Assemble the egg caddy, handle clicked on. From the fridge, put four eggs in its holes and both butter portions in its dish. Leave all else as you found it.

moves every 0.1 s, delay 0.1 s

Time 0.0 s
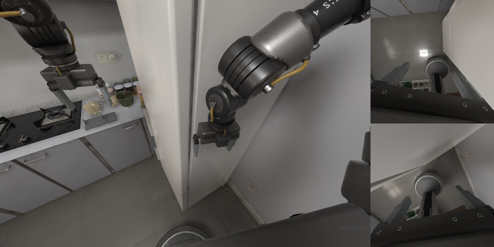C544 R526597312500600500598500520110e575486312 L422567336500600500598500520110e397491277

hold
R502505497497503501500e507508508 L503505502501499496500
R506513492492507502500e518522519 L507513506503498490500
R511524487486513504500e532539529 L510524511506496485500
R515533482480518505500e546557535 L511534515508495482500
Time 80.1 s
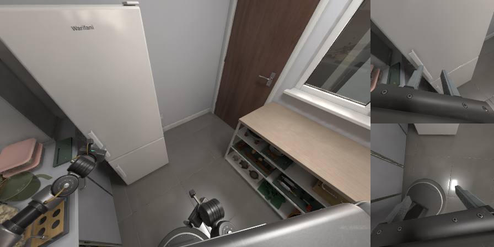C544 R512698286470594517562505578110e569644211 L372652360465545582587548511044e369618241

L454497533501474482500
L456505529500477478500
L460513523498482474500
L467519519497486473500
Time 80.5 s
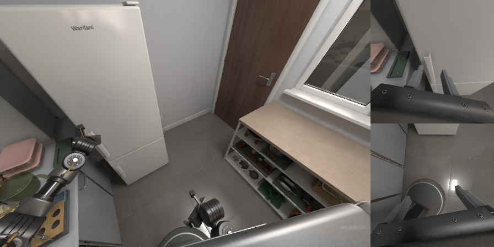C544 R511699286470594517562505578110e569644211 L354651373449553568586527544044e380621258

L475522518497491477500
L482523518498496484500
L486523518499499492500
L487521518
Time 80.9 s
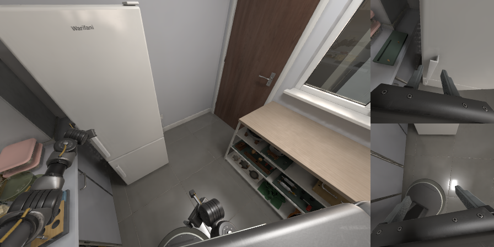C544 R512699286470594517562505578110e569644211 L343660381459569559583502555044e387616274

L491517516
L493511511
L497505506
hold
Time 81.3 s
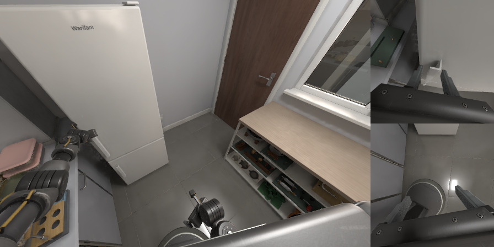C544 R512699286470594517562505578110e569644211 L339668386461571559583500555044e390607286

hold
hold
hold
L500500500500500500460
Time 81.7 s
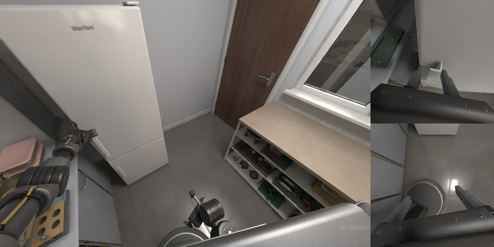C544 R512699286470594517562505578110e569644211 L338668387461571559583500555044e391605288

L500500500500500500460
L500500500500500500460
L500499500500500500463
hold
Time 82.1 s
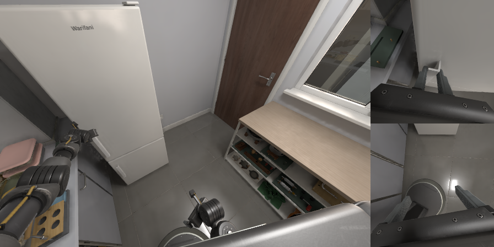C544 R511699286470594517562505578110e569644211 L339668387461571559583500555024e391605288

hold
L498499498500499500500
L499499497
L501499494500498500500
L504500491500497500500
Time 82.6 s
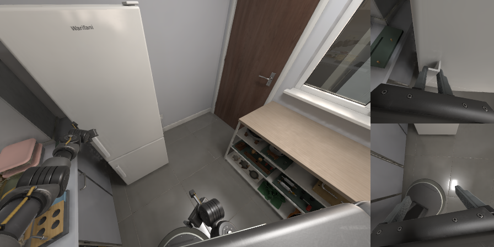C544 R511699286470594517562505578110e569644211 L339668387461571559583500555024e391606287

L508500486500496500500
L512500481500494500500
L518500475499493500500
L523500470498493499500
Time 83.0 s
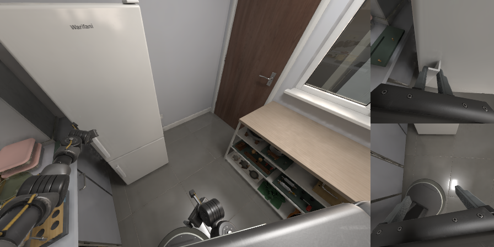C544 R512699285471594516562506578110e570643209 L341668384459570559582500558024e392612280

L526500467498492499500
L524500471499492499500
L523500475500491500500
L525500474500491500500
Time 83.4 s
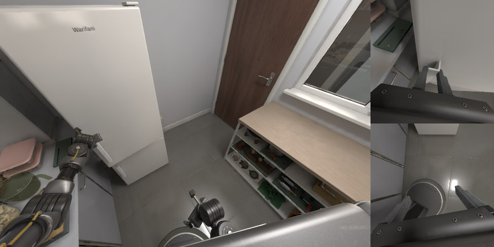C544 R511698286470594517562506578110e568644211 L350668375453571553575500566024e391624270

L530500470500489500500
L535500468500488500500
L537500469500488500500
L536500473500489499500
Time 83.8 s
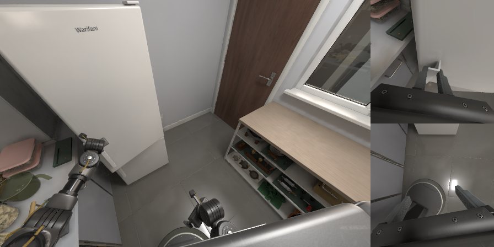C544 R512699286470594517562506578110e569644211 L363668363446570546565500576024e393630260

L533500476500490499500
L531500479499491499500
L528501482500492499500
L526501484500493499500
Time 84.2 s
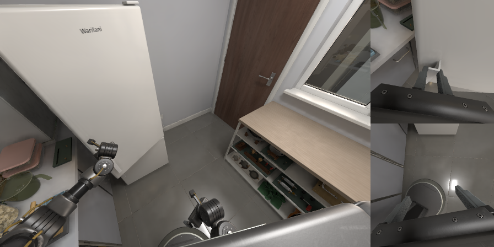C544 R512699286470594517562506578110e569644211 L378668354440570538554500584024e389627261

L523501486500494499500
L520501488500494499500
L516501490500495499500
L513501491500496499500
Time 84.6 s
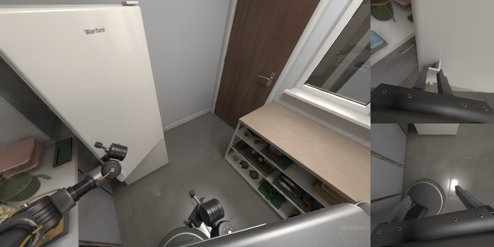C544 R511699286470594517562506578110e569644211 L387667349437570533547500588024e386622266

L509501493500497499500
L506501495
L503501496500498499500
hold
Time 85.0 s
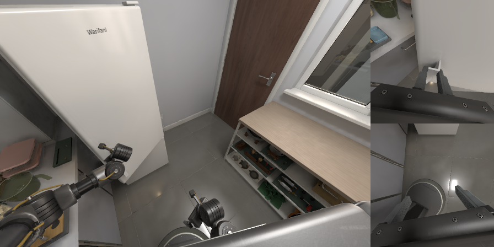C544 R511699286470594517562506578110e569644211 L392667347436570531543500590024e386620269

hold
hold
hold
hold
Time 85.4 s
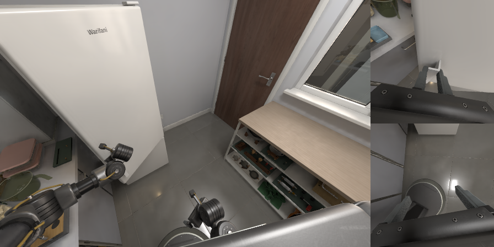C544 R511699286470594517562505578110e569644211 L392667347436570531543500590024e387620270

hold
hold
hold
hold
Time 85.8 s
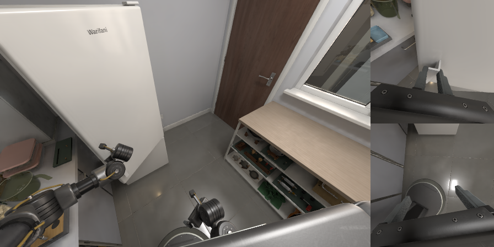C544 R511699286470594517562505578110e569644211 L392667347436570531543500590024e387620270

hold
L500500500500500500500
hold
hold
hold
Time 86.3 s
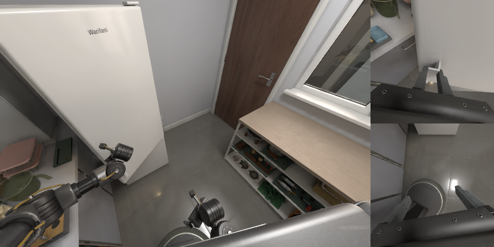C544 R511699286470594517562505578110e569644211 L393667347436570531543500590024e387620270

L500500499500500500520
hold
hold
hold
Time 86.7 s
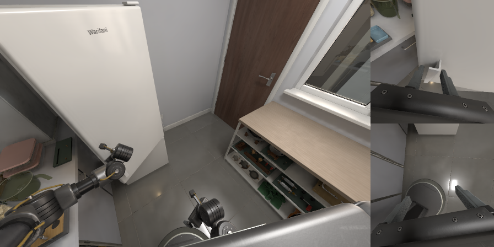C544 R511699286470594517562505578110e569644211 L393668347436570531543500590044e387620270

L501498500
L506492495500499499500
L510484489501501500500
L505479482504509501500
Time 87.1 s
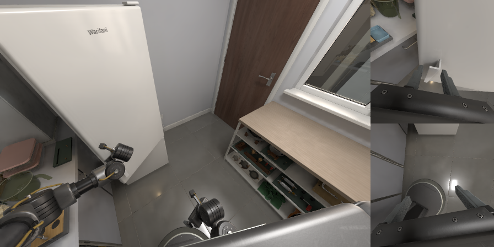C544 R511699286470594517562505578110e569644211 L394665346436571530543500590044e386619270

L495479477507519503500
L482481475510526504500
L473483476511530505500
L469483480510532505500e447460439
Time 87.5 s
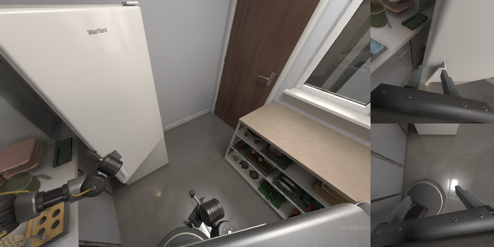C544 R511699286470594517562505578110e569644211 L391657337444563554566493575044e370607263

L469480486509533505500e455463430
L471476491508534505500e462456432
L472473496508534505500e469447444
L472472500506535504500
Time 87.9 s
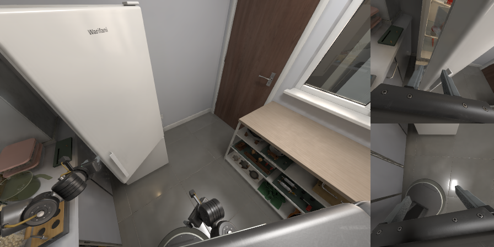C544 R512699286470594517562505578110e569644211 L379649333471551581592493538044e352590239

L473470505505535504500
L476467510504535503500
L479464515504535502500
L482461520504535501500
